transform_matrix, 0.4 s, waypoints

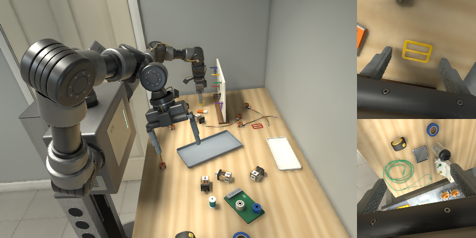R 371 -186 388, 21 -26 -94, 98 3 21, 110. L 419 684 39, 0 -1 -100, -5 100 -1, 81. Base. Camera 465 -776 879, -11 82 -56, 99 6 -11
right matrix: 0.029 0.977 0.211 0.371 0.965 0.028 -0.261 -0.186 -0.261 0.211 -0.942 0.388; gripper: 0.110
left matrix: -0.999 -0.049 -0.002 0.419 -0.049 0.999 -0.009 0.684 0.003 -0.009 -1.000 0.039; gripper: 0.081
base: 0.000 0.000 0.000

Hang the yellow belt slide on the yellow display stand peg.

right matrix: 0.029 0.977 0.211 0.371 0.965 0.028 -0.260 -0.186 -0.260 0.211 -0.942 0.388
left matrix: -0.999 -0.050 -0.002 0.420 -0.050 0.999 -0.009 0.685 0.002 -0.009 -1.000 0.014
